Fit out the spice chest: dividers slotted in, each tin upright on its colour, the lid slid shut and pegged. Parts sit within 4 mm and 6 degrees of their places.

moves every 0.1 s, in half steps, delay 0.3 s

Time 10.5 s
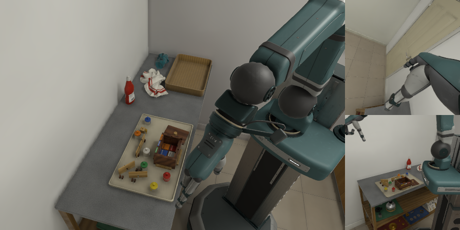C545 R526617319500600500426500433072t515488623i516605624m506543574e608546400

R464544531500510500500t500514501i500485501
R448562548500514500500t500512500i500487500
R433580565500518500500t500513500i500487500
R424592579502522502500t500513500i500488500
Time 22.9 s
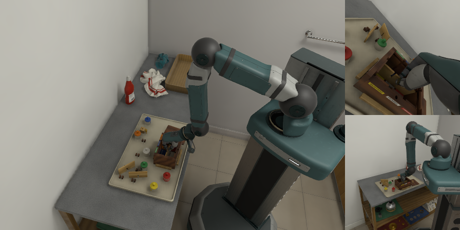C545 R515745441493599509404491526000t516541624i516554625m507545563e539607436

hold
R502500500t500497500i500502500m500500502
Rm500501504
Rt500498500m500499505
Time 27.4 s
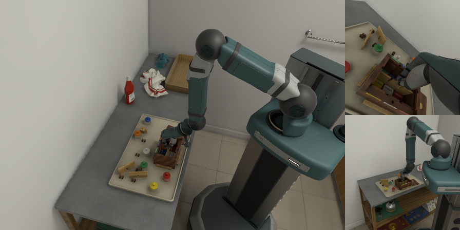C545 R514738440500600500406500535000t514542624i518550625m507544570e542599434

Rt502503500i499500500m499500500
Rm500500502
Ri499502501m500500503
Rt502501500i500503501
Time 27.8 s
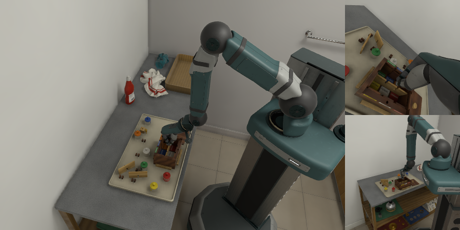C545 R515733440500600500406500534000t513540625i517548625m507544569e545592433

Rt501489502i499514503m500500502
Rt500473502i498534502
Rt501462501i499546498m500500502
Rt501460497i500536497
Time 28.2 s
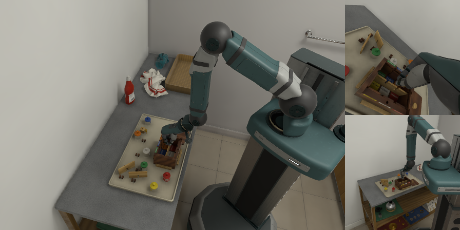C545 R515733440500600500406500534000t514541625i516554626m506544572e545592433

Rt501469496
Rt500481496i500515496
hold
hold
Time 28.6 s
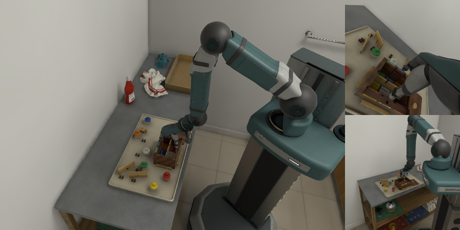C545 R515733440500600500406500534053t515501626i515594627m506544574e545592433

R492500495502492496500t500508501i500493501
R485500487507480490500t500511501i500488501
R470502474513462483500t500514501i500487501
R459504463518446475500t500511497i500489493
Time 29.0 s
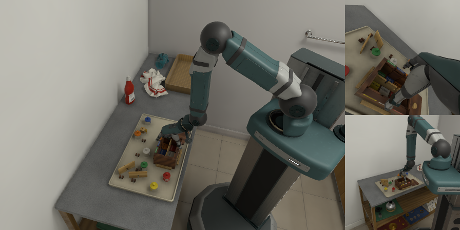C545 R515733440500600500406500534072t515488623i515605624m506544574e545592433

R447506452522432470500t500511491i500488486
R442506446525422466500t501513483i501488483
R440506442525418466500t501510485i501490488
R442506440522416468500t501511490i501490495
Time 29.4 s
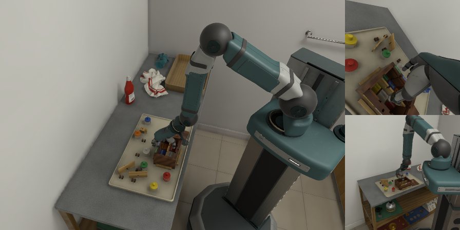C545 R508734435512598513401512505046t515504623i515587623m506544574e543591428

R446506440520416469500t501511496i501490499
R448506442518416469500t501510499i502488500
R448506444514416471500t501510499i502488500
R450506444512418471500i500495500
